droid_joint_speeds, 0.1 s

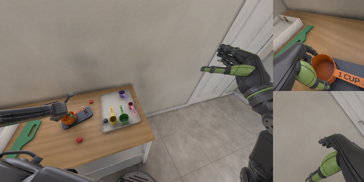R joints 33 30 0 143 30 -64 94, 455 -162 513, 58 81 -2, 77 -54 35, 96, tips 15 -12 123, 21 106 124, 4 106 125, -13 107 122, -28 104 102. L joints -3 93 -33 109 37 -68 141, 340 583 67, 24 3 -97, 7 -100 -1, 56, tips 15 2 125, 15 -93 126, 6 -45 63, -10 -43 56, -22 -42 51. Torso joints 462. Base. Camera 103 21 637, 72 17 -67, 23 -97 0

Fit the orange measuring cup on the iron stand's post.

[0.00, 0.00, 0.00, 0.00, 0.00, 0.00, 0.00, 0.00, 0.000, 0.000, 0.000, 0.000, 0.000, 0.000, 0.000, 0.000, 0.000, 0.000, 0.000, 0.000, 0.000, 0.000, 0.000, 0.00, 0.00, 0.00, 0.00, 0.00, 0.00, 0.00, 0.58, 0.006, 0.023, -0.003, 0.007, -0.033, -0.001, 0.000, 0.000, 0.000, 0.000, 0.000, 0.000, 0.000, 0.000, 0.000, 0.000, 0.000, 0.000, 0.00]
